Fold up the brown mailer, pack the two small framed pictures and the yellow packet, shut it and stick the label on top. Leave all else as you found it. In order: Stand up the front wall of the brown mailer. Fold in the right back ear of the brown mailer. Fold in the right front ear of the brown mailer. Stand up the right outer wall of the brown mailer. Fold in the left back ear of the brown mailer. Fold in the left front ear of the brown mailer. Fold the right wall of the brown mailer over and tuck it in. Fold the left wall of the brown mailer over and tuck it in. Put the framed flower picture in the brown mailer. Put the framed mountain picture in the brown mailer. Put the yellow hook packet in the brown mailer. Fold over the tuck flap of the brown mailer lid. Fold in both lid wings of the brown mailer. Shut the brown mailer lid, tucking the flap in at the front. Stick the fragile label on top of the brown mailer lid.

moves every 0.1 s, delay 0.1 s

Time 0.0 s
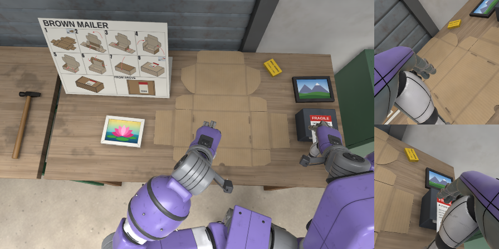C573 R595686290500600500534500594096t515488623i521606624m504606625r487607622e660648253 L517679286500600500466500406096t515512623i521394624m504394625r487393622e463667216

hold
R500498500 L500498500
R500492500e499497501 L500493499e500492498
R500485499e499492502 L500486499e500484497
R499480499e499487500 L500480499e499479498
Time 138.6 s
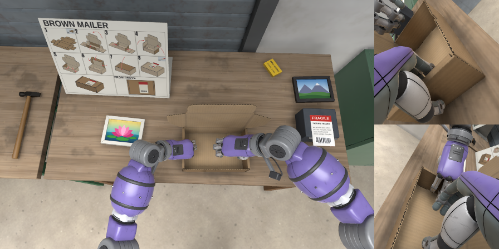C573 R537703285503600501401503517046t515516624i521577625m504577625r487578622e610661230 L498725293501596528400503494008t513464622i527441625m504440624r488438621e455690212

Lt501513501i498488500m500489501r500491500
Lt501512502i496490500m500492501
Lr500495500
Li496498500
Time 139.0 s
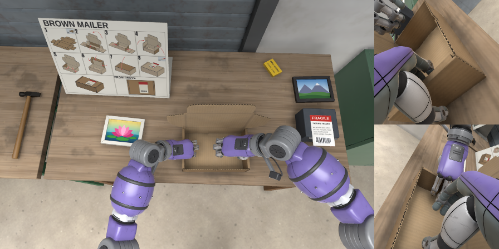C573 R537703285503600501401503517046t515516624i521577625m504577625r487578622e610661230 L498725293501596528400503494031t514476624i525430625m504430625r488430621e455690212

Lm500499501
R504500499500501500500 L500498499
R524498492500508500500 L500487499
R546495484500515500500e552496478 L499473499i499500500
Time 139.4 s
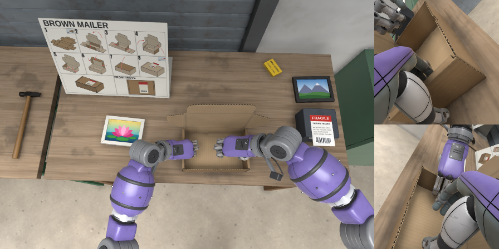C573 R539703285503600501402503519046t515516624i521577625m504577625r487578622e610661230 L498724293501596528400503494033t514477624i522429625m504428626r488428621e454690212

R556494480500518501500e558495470 L496460497500499500500
R556494479500519501500e555494465 L490455495499496499500
R554495480499518501500 L480469497497488498500
R554494481499518500500 L471487499496479497500
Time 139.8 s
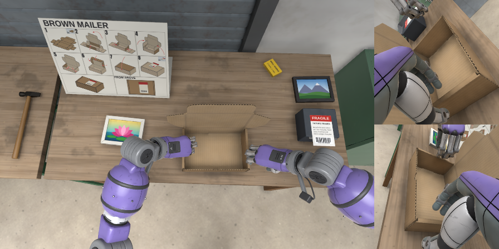C573 R563700276502600501411501545046t515516624i521577625m504577625r487578622e634659217 L495707292501596527401504489033t514477624i521429625m504428626r488428621e451685214

R555494480500518500500 L467496500496476497500
R557495479500519500500 L465497501495475497500
R555495480499519501500 L466497500495476496500
R556494481499519501500 L465497501496475496500
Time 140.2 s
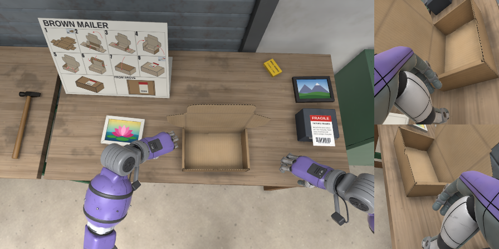C573 R588698267501600501427500569046t515516624i521577625m504577625r487578622e652657199 L480705291497598520411507454033t514477624i521429625m504428626r488428621e443685208

R555494480500518500500 L465497501496476497500
R551494481500516500500 L465496500495476497500e485493488
R531497489499510500500 L465497500495476497500
R510500497 L465497501496476498500
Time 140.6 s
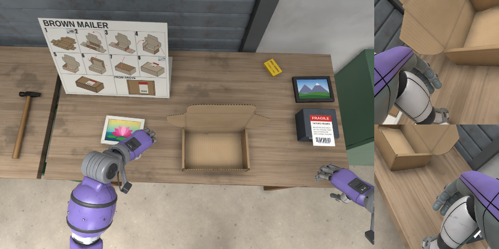C573 R610695259500600501447499585046t515516624i521577625m504577625r487578622e662654177 L465703291497599511435506425033t514477624i521429625m504428626r488428621e437683202

L464498501496475497500
L465497501496476497500
L465496500495476497500
L468496500496478498500
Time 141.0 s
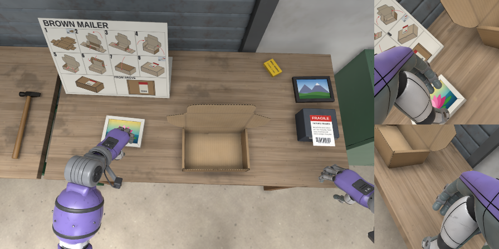C573 R611695259500600500448500586046t515516624i521577625m504577625r487578622e662654176 L449702291499600504467503406033t514477624i521429625m504428626r488428621e432681199

R500500500 L479498500498486499500
L494500500499495500500
hold
hold
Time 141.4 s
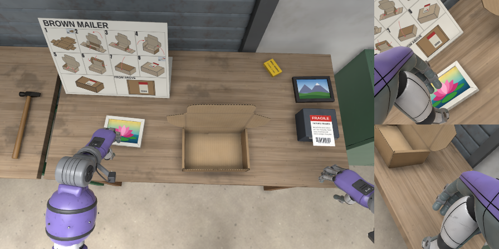C573 R611695259500600500448500585046t515516624i521577625m504577625r487578622e662654176 L442701291500600500484500401033t514477624i521429625m504428626r488428621e431679198

hold
hold
R500499500
L501499499
hold
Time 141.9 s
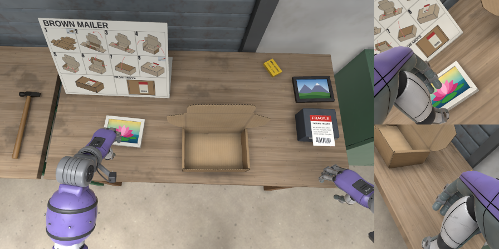C573 R611695259500600500448500585046t515516624i521577625m504577625r487578622e662654176 L442701291500600500484500401033t514477624i521429625m504428626r488428621e431679198

L500500500
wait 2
B503498502
B511491507
B521483514
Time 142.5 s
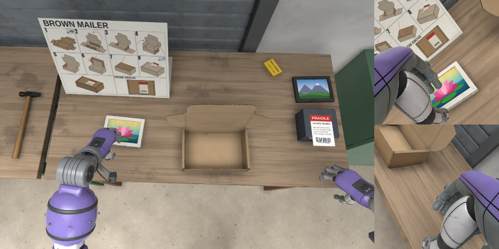C573 R611695259501600500448500585046t515516624i521577625m504577625r487578622e662654176 L442701291500600500484500401033t514477624i521429625m504428626r488428621e431679198

B528478519
B528477518
B521482514
B511491507
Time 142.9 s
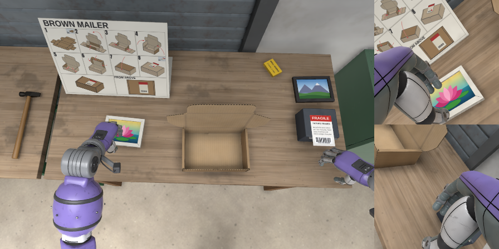C573 R614696274500600500444500583046t515516624i521577625m504577625r487578622e668654193 L444701297500600500489500401033t514477624i521429625m504428626r488428621e437679204

hold
hold
hold
hold
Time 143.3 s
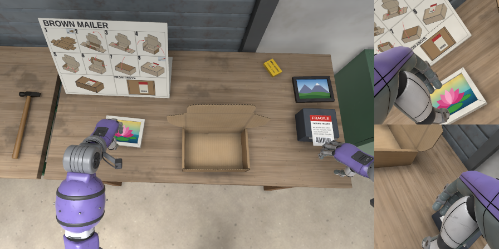C573 R614695277501600500443500582046t515516624i521577625m504577625r487578622e670654198 L443701298500600500490500400033t514477624i521429625m504428626r488428621e438679205

hold
hold
hold
L498516512t501505500i500495500m500495499r500495501
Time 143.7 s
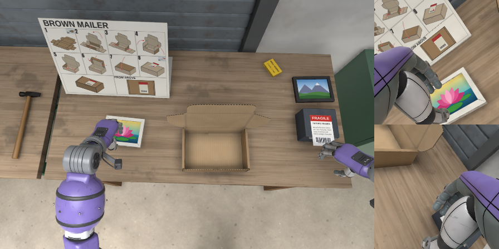C573 R614695277500600500443500582046t515516624i521577625m504577625r487578622e670654197 L443701298500600500490500400033t514477624i521429625m504428626r488428621e438679205

L497532525t501511500i500489500m500490499r500489501
L496538530t500516500i500485500m500485500r500485500
L496535528t500518500i500483500m500483500r500484500
L498522517t500518500i500483500m500482500r500483500
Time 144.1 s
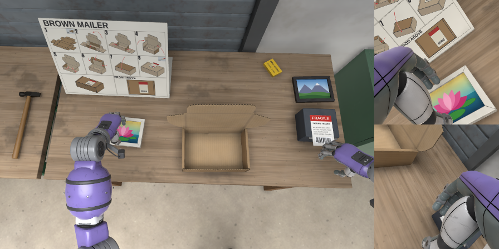C573 R614695277501600500443500582046t515516624i521577625m504577625r487578622e670654197 L442714308500600500490500400058t515490624i521416625m504416625r488416622e444681212

Lt500517500i500483500m500482500r500485500
Lt500517497i500483497m500482498r500482498
Lt501515495i500484494m500483495r500482494
Lt500516492i500483491m500486493r500486494
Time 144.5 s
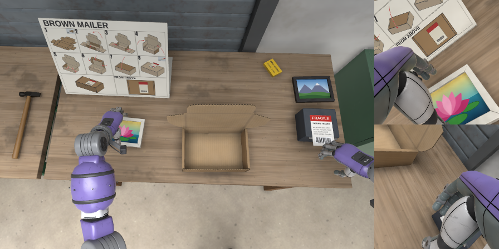C573 R614695277500600500443500582046t515516624i521577625m504577625r487578622e670654197 L442717311500600500490500400096t515511623i521394624m504394624r488394621e447682215

L500501500t499513493i500486492m500489493r500491495
L499501500t497508495i500489493r500493495
Lt500503497i500492494r500495497
Lt501501499i501494495
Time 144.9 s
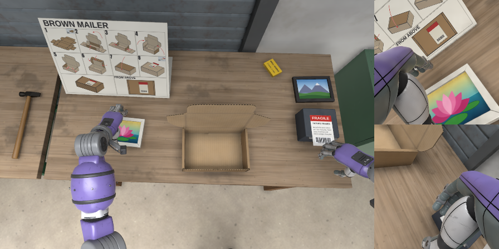C573 R614695277500600500443500582046t515516624i521577625m504577625r487578622e670654197 L441718311500600500490500400096t514526615i521383619m504380617r488381614e447682215

Li501495496
Li501496496
Li500496496
Li500496496
Li500497497
Li500497497
Li500497497
Li500497497
Li500497497
Li500497497
Li500496496
Li501496496
Li501496496
L500501500i501497497
L500510500i500497497
L500521500i500497497
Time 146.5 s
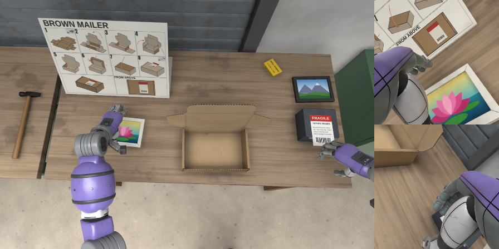C573 R614695277500600500443500582046t515516624i521577625m504577625r487578622e670654197 L441718311500600500490500400096t515526615i521380618m504380616r488379613e447682215

L500525500i500497497
L500523500i500496496
L500518500i500496496
L500512500i500496496
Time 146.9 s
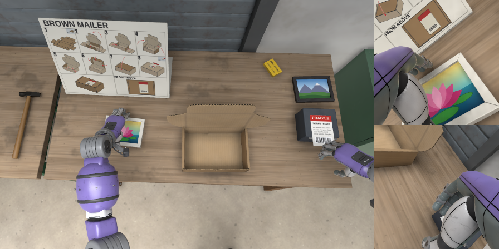C573 R614695277500600500443500582046t515516624i521577625m504577625r487578622e670654197 L441728311500600500490500400096t515526615i521380618m504380616r488379613e449685215

L500506499i500497497
Li500497497
L500500500i501497496
Li501496495
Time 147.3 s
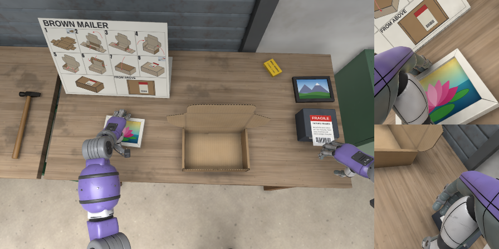C573 R614695277500600500443500582046t515516624i521577625m504577625r487578622e670654197 L441731311500600500490500400096t515526615i521380617m504380616r488379613e449687214

Li501498496
Li500502500
hold
L500499500
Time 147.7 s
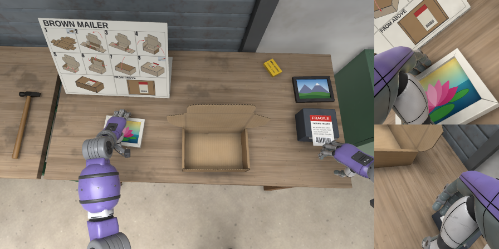C573 R614695277500600500443500582046t515516624i521577625m504577625r487578622e670654197 L441731311500600500490500400096t515526615i521378614m504380616r488379613e449687214

hold
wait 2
Lt500496502i500504503m500504503r500506504
Lt500489507i500509507m500510507r500511507
Lt500489507i500511507m500511507r500511507
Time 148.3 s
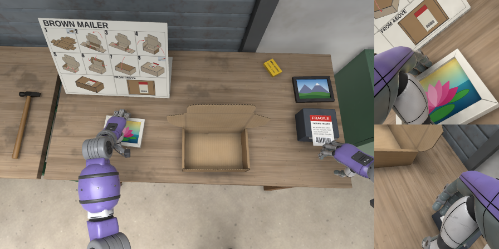C573 R614695277500600500443500582046t515516624i521577625m504577625r487578622e670654197 L441730311500600500490500400096t515526615i521381616m504381617r488380614e449686214

Lt500496502i500500499m500499499r500503501
L500500500t500499500i500505502m500506502r500501500
Lt500496502i500502501m500501501r500503501
Lt500492503i500505503m500504502r500503502
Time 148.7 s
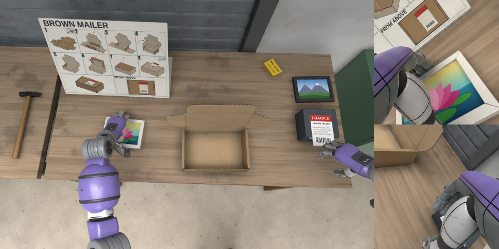C573 R614695277500600500443500582046t515516624i521577625m504577625r487578622e670654197 L441730311500600500490500400096t515518620i521387620m504387621r488388619e449686214

Lt500491503i500504501r500505502
Li500504501r500501500
hold
Li500504502
Lm500502501
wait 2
Lt501492503i500505502r500501500
Lt501486504i500509503m500504501
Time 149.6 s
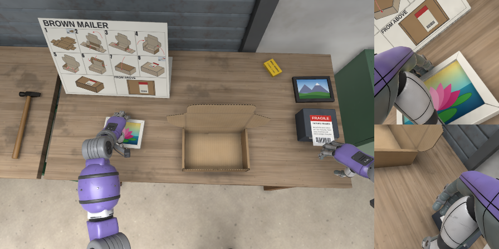C573 R614695277500600500443500582046t515516624i521577625m504577625r487578622e670654197 L441730311500600501490501400096t515515622i521389621m504389623r487390619e449686214

Lt501480505i499512504m500506501r500502501
Lt501479505
Lm500506501
L500499500r500503501
L500495500i500512504
L500492500
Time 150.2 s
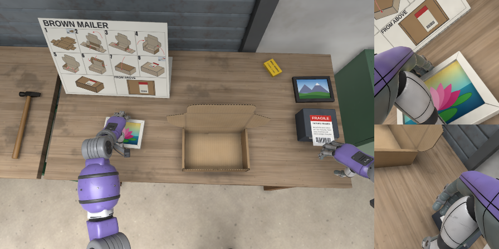C573 R614695277500600500443500582046t515516624i521577625m504577625r487578622e670654197 L441730311500600500490500400096t515514622i521389622m504390623r487390620e449686214

L500491500
L500494500
Lt499480504
hold
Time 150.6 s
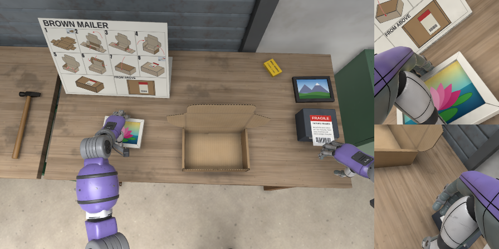C573 R614695277500600500443500582046t515516624i521577625m504577625r487578622e670654197 L441727311500600500490500400096t516514622i521389622m504390623r487390620e449685214

hold
L500502500
L500504500
L500505500
L500505500t498481504r501503501
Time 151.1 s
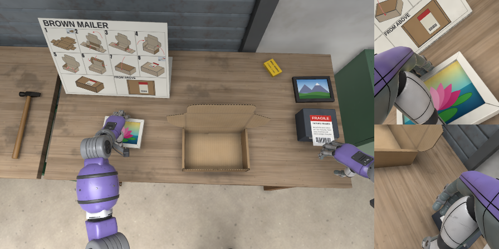C573 R614695277500600500443500582046t515516624i521577625m504577625r487578622e670654197 L441728311500600500490500400096t516513622i521389622m504390623r487390620e449686214

hold
hold
L500500500
hold
